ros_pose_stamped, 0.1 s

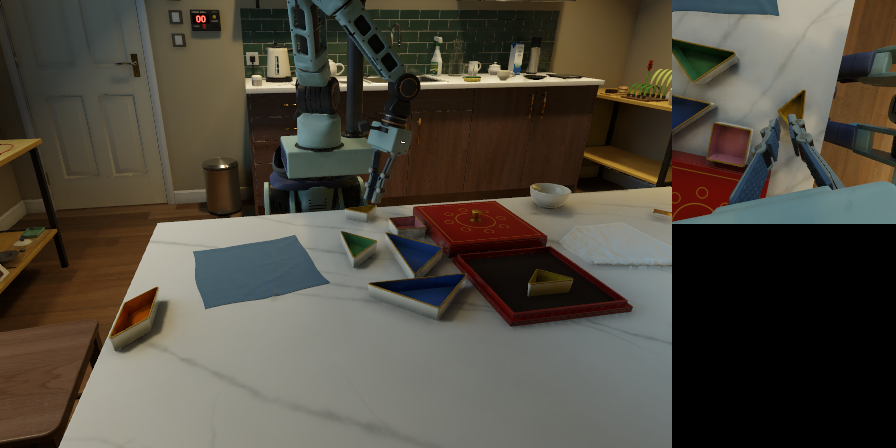R 275 104 77, 5 -26 -96, -90 -44 7, 17. Base. Camera 1358 -216 477, -90 18 -40, 20 98 0
pose: {position: {x: 0.2746, y: 0.1045, z: 0.0766}, orientation: {x: 0.843, y: -0.522, z: 0.091, w: 0.097}}
gripper: {position: 0.0170}
base: {forward: 0.0000, left: 0.0000, turn_left: 0.000}

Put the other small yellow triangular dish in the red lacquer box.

pose: {position: {x: 0.2707, y: 0.1052, z: 0.0766}, orientation: {x: 0.854, y: -0.503, z: 0.093, w: 0.095}}
base: {forward: -0.0001, left: 0.0001, turn_left: 0.000}
